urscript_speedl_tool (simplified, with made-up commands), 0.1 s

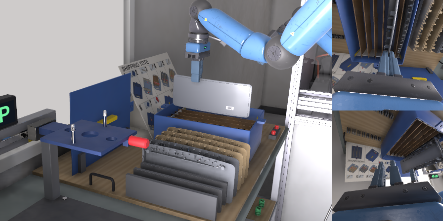R 372 241 1472, -65 75 -12, 18 0 -98, 16. L 113 281 1287, 0 100 -1, -49 -1 -87, 3. Base. Camera 549, 1 30 95, 100 -3 0

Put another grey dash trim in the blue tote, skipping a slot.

right: speedl(in_tool([0.000, 0.000, 0.000, 0.00, 0.00, 0.00]), a=5)
right: rq_move(212)
left: speedl(in_tool([-0.001, 0.005, 0.066, 0.00, 0.00, 0.00]), a=5)
left: rq_move(255)
set_base([0.000, 0.000, 0.00])
